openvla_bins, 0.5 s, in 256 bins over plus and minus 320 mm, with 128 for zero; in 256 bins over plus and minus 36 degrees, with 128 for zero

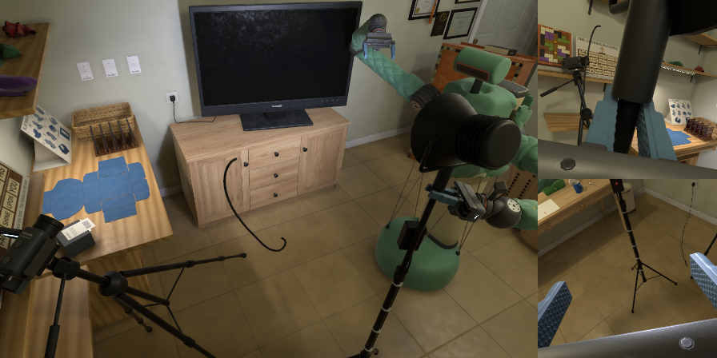R 495 -554 1520, -10 89 -44, -99 -7 8, 110. L 437 33 904, -95 -28 -10, 9 -60 79, 18. Base. Camera 1247, 1 -79 -61

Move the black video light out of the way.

128 128 128 128 128 128 255 124 128 128 128 128 127 0 128 128 128
